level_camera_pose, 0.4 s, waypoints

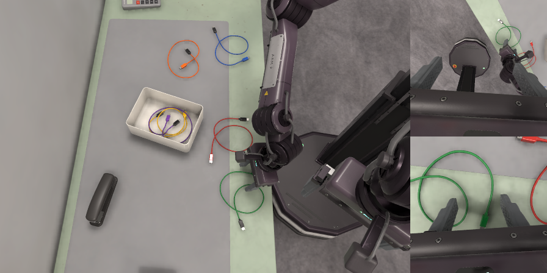R 126 921 266, -32 95 -6, -17 0 99, 66. L 208 497 83, 0 100 0, -76 0 65, 110. Camera 945, 0 92 39, 100 0 0
R531730317468595494483500599066 L552624271500600500424500565110

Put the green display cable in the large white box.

R530734316467594495484500599066 L552624271500600500424500564110
